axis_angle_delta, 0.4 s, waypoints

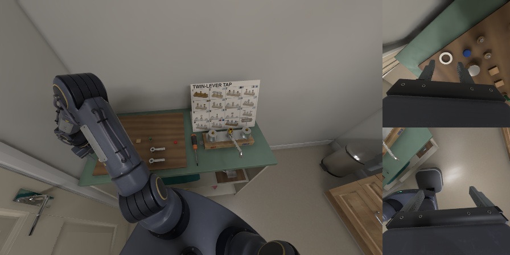R 331 -349 1287, 0 0 -100, 0 -100 0, 110. L 131 630 918, 0 -1 -100, 99 -17 0, 54. Base. Head 25 52. Camera 39 34 1584, 56 26 -78, 43 -90 0

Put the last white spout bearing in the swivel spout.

right position: 0.0 0.0 0.0
left position: -0.1 0.3 -3.6; rotation: 0.41 0.24 0.88 0.8
base: 0.0 0.0 0.0
